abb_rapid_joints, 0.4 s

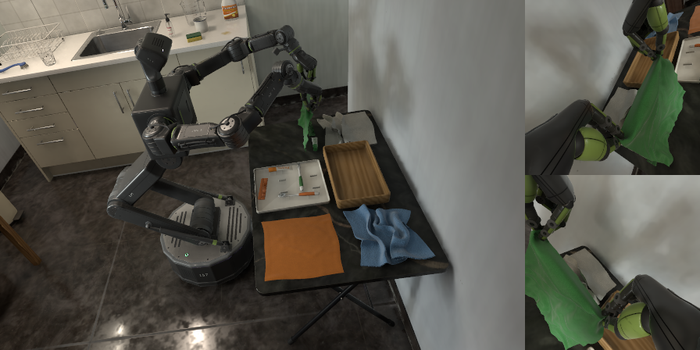R joints 99 20 -75 70 72 -78 32, 626 -62 226, 0 0 -100, 95 31 0, 0, tips 16 37 125, 24 48 125, 7 49 126, -10 43 56, -22 42 51. L joints 99 31 -76 68 89 -74 3, 626 143 224, -1 0 -100, -82 57 1, 0, tips 16 -45 124, 26 -52 126, 7 -49 126, -10 -43 56, -22 -41 51. Torso joints 258. Base. Camera 547 -1335 1029, -10 74 -66, 99 0 -15
T_ROB_R: MoveAbsJ [99.1,20.2,-75.2,69.9,72.3,-78.3,32.0], vmax, fine, tool0;
T_ROB_R: g_MoveTo 0.0;
T_ROB_R: Set_thumb [15.6,37.0,125.4];
T_ROB_R: Set_index [23.9,48.4,125.1];
T_ROB_R: Set_middle [6.7,49.3,126.1];
T_ROB_R: Set_ring [-10.0,43.1,55.7];
T_ROB_R: Set_little [-21.8,41.7,51.0];
T_ROB_L: MoveAbsJ [99.1,31.1,-76.0,67.7,88.7,-73.7,2.7], vmax, fine, tool0;
T_ROB_L: g_MoveTo 0.0;
T_ROB_L: Set_thumb [15.5,-44.9,123.8];
T_ROB_L: Set_index [26.5,-52.0,126.2];
T_ROB_L: Set_middle [6.6,-48.5,126.0];
T_ROB_L: Set_ring [-9.8,-42.6,55.7];
T_ROB_L: Set_little [-21.6,-41.5,50.9];
Set_torso [258.5];
Set_base [0.0,0.0,0.0];

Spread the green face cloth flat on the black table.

T_ROB_R: MoveAbsJ [98.6,21.0,-77.1,71.3,72.3,-76.4,33.1], vmax, fine, tool0;
T_ROB_R: g_MoveTo 0.1;
T_ROB_R: Set_thumb [16.8,56.2,119.2];
T_ROB_R: Set_index [21.0,39.9,121.9];
T_ROB_R: Set_middle [5.5,40.7,121.4];
T_ROB_R: Set_ring [-10.3,42.7,55.7];
T_ROB_R: Set_little [-21.4,41.7,51.0];
T_ROB_L: MoveAbsJ [99.1,32.0,-78.4,69.2,89.2,-71.5,3.3], vmax, fine, tool0;
T_ROB_L: Set_thumb [16.3,-58.1,118.3];
T_ROB_L: Set_index [21.6,-40.9,122.3];
T_ROB_L: Set_middle [4.9,-40.9,122.0];
T_ROB_L: Set_ring [-10.0,-42.1,56.1];
T_ROB_L: Set_little [-21.2,-41.5,50.9];
Set_base [0.0,0.1,0.0];
